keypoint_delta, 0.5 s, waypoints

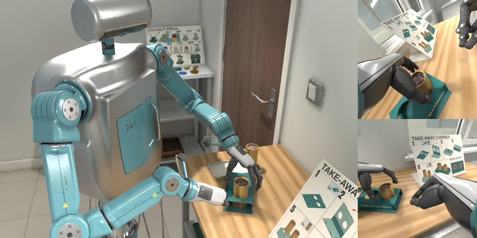R 121 724 883, 30 74 60, 90 -1 -44, 0, tips 16 38 125, 17 50 125, 6 44 74. L 210 755 997, -4 97 -25, -81 12 58, 83, tips 15 3 124, 21 -95 126, 4 -95 126. Base. Camera 843, 0 45 89, 100 1 0

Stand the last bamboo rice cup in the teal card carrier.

R500500500t499503499i500503500m500500499 L506439521497501497508499497t500500500i500500500m500500500 B500500500
